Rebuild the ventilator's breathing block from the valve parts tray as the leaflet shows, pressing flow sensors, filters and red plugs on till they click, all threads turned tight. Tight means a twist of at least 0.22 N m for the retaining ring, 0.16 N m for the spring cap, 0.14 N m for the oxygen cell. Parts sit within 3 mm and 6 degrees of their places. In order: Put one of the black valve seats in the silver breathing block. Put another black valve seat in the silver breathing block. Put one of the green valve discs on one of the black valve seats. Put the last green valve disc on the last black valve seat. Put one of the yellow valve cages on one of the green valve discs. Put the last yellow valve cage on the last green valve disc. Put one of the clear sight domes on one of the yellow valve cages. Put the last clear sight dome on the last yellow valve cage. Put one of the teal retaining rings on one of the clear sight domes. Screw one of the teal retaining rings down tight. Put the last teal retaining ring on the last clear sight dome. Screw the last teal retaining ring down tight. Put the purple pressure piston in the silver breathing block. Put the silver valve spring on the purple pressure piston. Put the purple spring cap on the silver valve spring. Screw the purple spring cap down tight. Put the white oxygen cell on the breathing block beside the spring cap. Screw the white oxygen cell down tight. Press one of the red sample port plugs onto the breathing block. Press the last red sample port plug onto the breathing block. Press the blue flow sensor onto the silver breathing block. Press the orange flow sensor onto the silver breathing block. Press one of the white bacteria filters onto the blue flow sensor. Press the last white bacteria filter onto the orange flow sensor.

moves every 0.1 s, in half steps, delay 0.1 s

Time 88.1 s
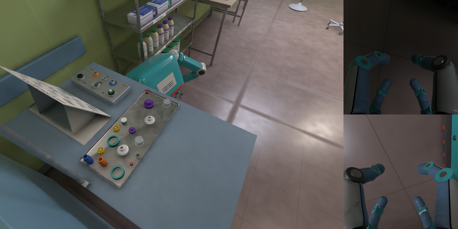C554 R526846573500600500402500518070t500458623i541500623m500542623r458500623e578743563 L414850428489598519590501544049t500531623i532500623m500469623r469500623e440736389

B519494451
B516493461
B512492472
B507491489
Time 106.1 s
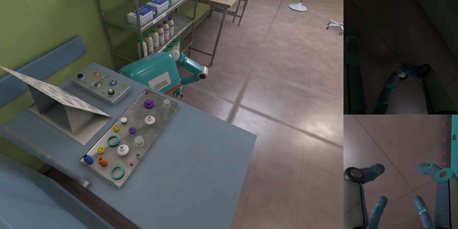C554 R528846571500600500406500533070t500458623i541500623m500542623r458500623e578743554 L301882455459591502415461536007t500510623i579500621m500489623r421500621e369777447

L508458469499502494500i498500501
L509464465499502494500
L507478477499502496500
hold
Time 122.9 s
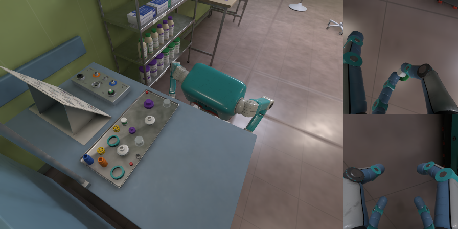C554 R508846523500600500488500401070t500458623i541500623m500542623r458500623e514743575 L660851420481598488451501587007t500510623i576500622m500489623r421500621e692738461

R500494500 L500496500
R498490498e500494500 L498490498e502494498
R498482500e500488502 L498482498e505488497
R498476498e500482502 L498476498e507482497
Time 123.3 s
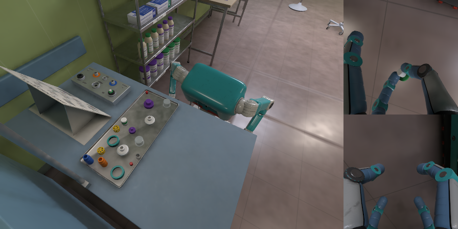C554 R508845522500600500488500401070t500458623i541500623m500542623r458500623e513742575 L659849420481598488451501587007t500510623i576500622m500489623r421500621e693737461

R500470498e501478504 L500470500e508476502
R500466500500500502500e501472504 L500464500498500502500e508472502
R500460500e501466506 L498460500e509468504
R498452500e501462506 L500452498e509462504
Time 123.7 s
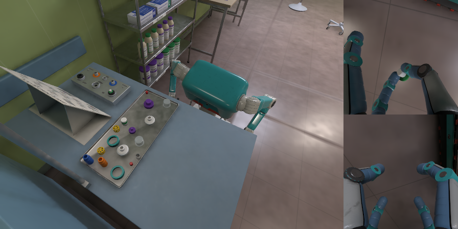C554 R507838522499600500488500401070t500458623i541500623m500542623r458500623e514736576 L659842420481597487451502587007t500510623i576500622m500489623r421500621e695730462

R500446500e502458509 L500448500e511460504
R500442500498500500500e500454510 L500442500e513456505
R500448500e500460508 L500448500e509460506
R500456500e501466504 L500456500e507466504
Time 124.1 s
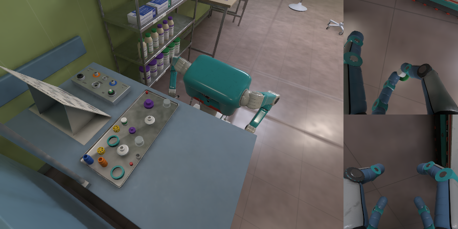C554 R507827522499600499488499401070t500458623i541500623m500542623r458500623e514726578 L659831420481597487451502587007t500510623i576500622m500489623r421500621e697721463

R500458500e502468502 L500460500t500491495m500510495e508468502
R500458500e499468504 L500458500e507466504
R500460500e499468504 L500460500e505468503
R502458500e501466504 L500458500e507466504
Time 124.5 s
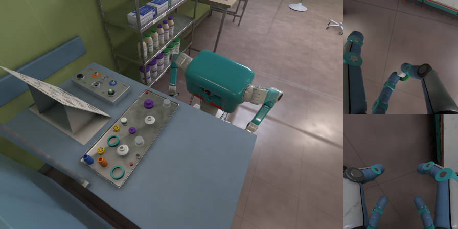C554 R507818522499600499488499401070t500458623i541500623m500542623r458500623e514719579 L659823419481597487451502587007t500509623i576500622m500489623r421500621e699714464

R502458502e501466504 L500458500e508466502
R500460500e502468502 L500460500e506468501
R498460500e502468502 L500460500e506468501
R500460500e500468502 L500460500e506466501
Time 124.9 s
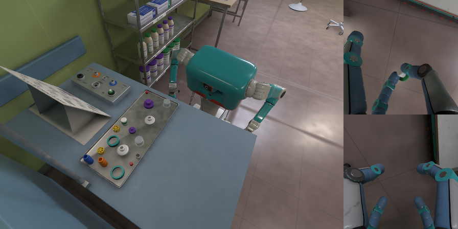C554 R507809522499600499488499401070t500458623i541500623m500542623r458500623e514712580 L659814419481597487451502587007t500509623i576500622m500489623r421500621e700706464

R500460500e500468502 L500460500e506468501
R500458500e500466502 L500458500e505466503
R502458500e502466502 L500460502e506466501
R502458502e502466502 L500458502e506466501
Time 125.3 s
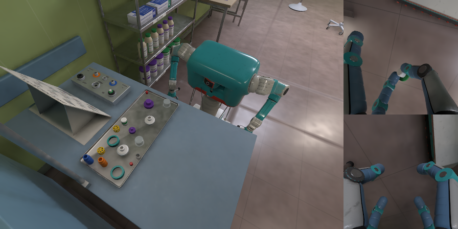C554 R507801522499600499488499401070t500458623i541500623m500542623r458500623e514704580 L659805419481597487451502587007t500509623i576500622m500489623r421500621e702699465

R500460500e500468502 L502458500e506466501
R500462500e500468500 L502462500e504468501
R500458500e500466502 L502460500e506466501
R500460500e500466502 L500460500e506466499
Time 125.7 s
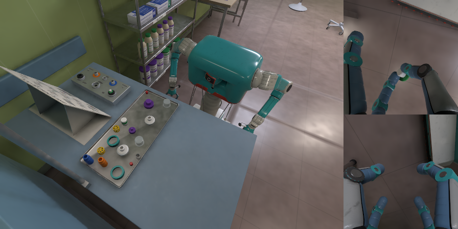C554 R507793522499600499488499401070t500458623i541500623m500542623r458500623e514697581 L659797420481597487451502587007t500509623i576500622m500489623r421500621e703691465

R500460500e500468500 L500460500e504466499
R500460500e500466500 L500460500e504466499
R502456500e500464502 L502456502e506462499
R500460502502500498500e500466500 L502460502e504466499
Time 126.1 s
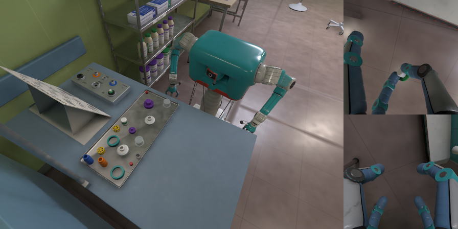C554 R508784522499600499488499401070t500458623i541500623m500542623r458500623e514689582 L659789420481597487451502587007t500509623i576500622m500489623r421500621e704684465

R500458502e500464500 L500460500e504464499
R500456500e500462502 L500456500e504462499
R502454500e500460502 L500454500e506460499
R502456500e500462502 L500456500e504462499
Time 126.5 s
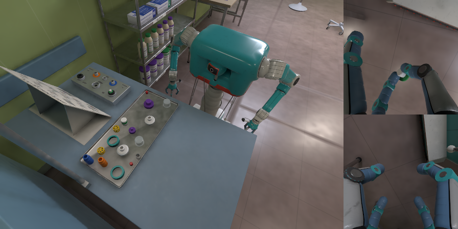C554 R508775522500600500488500401070t500458623i541500623m500542623r458500623e514681582 L659780420481597487451502587007t500509623i576500622m500489623r421500621e705675465

R500458500e500462502 L500456500e505462497
R500458500e500462502 L500458500e505462497
R500460502e500462502 L500460500e503464496
R500458502e500462502 L502458500e505462497
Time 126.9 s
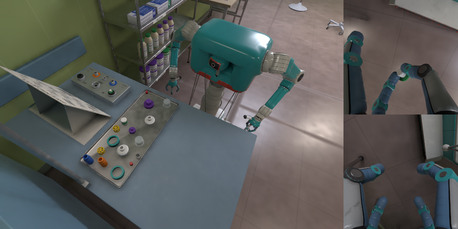C554 R508766522500600500488500401070t500458623i541500623m500542623r458500623e514672582 L659771420481597487451502587007t500509623i576500622m500489623r421500621e706667464

R500458500e500462502 L502458502502500498500e505462497
R500456500e498462500 L500456502e505462497
R500458500e498462500 L500456500e505460497
R500458500e500462500 L500458500e505460495
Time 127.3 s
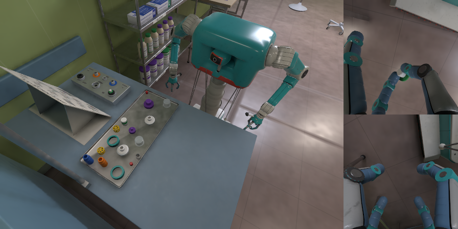C554 R508757522500600500488500401070t500458623i541500623m500542623r458500623e514664583 L659762420481598488451501587007t500509623i576500622m500489623r421500621e708658464

R500460500e500462500 L500460500e505460495
R502462500e498462498 L500462500e503462495
R502468500e499466496 L500468500e502464492
R500474500e500474498 L500474500e502472492
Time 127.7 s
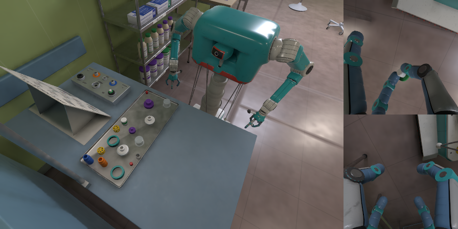C554 R508749523500600500488500401070t500458623i541500623m500542623r458500623e514655582 L660754420481598488451501587007t500509623i576500622m500489623r421500621e708650462

R500480500e498482500 L500480500e504480493
R500486500e498490500 L500488500e505488495
L500492500e503494496
Le502498498
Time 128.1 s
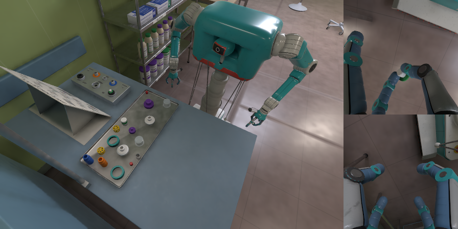C554 R508746523500600500488500401070t500458623i541500623m500542623r458500623e514653582 L660751420481598488451501587007t500509623i576500622m500489623r421500621e709647461

hold
Lt500492496m500511494
hold
hold
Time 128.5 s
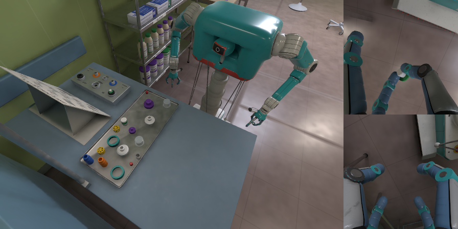C554 R508746523500600500488500401070t500458623i541500623m500542623r458500623e514653583 L660751420481598488451501587007t500509623i576500622m500489623r421500621e709647461

R500488500e496490499 L500490500e504490493
R500474500e494476499 L500476500e507474487
R500462498e494464499 L498460498e509460486
R500452500e494456501 L498450500e511454488
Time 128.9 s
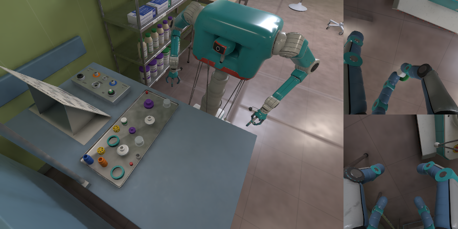C554 R508743523500600500488500401070t500458623i541500623m500542623r458500623e513648583 L660747420481598488451501587007t500509623i576500622m500489623r421500621e710642459

R498444500e491452502 L500444500e512448490
R500450500e494456501 L502450500e508454491
R500456500e498460500 L500456500e504458493
R500456500e498460500 L500458500e504458493
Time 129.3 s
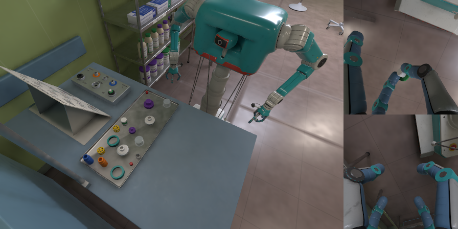C554 R508732523500600500488500401070t500458623i541500623m500542623r458500623e512638583 L660736420482598488451501587007t500509623i576500622m500489623r421500621e712632457

R500458500e496460499 L500458500e504458493
R500458500e496460499 L500458500e503460495
R500460500e498460500 L500460500e500462498
R502458500e496460499 L500458500e500460498
